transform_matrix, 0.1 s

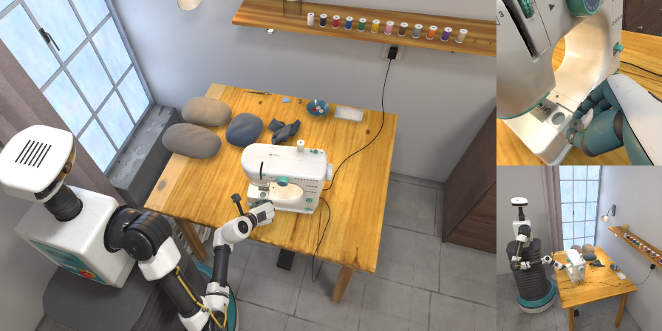R 389 -346 89, 65 34 -68, 47 -88 0, 6, tips 15 31 124, 16 59 125, 7 45 62, -10 42 56, -22 42 51. Camera -224 -616 1286, 52 25 -82, 32 -94 -9
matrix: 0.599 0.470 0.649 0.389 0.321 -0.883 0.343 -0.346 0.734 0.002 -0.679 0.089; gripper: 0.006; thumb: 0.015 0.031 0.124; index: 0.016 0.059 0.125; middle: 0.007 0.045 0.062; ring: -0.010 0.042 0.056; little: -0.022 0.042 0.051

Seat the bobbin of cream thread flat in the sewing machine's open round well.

matrix: 0.600 0.469 0.648 0.418 0.320 -0.883 0.343 -0.341 0.733 0.002 -0.680 0.085; gripper: 0.000; thumb: 0.016 0.041 0.121; index: 0.017 0.048 0.121; little: -0.021 0.042 0.051
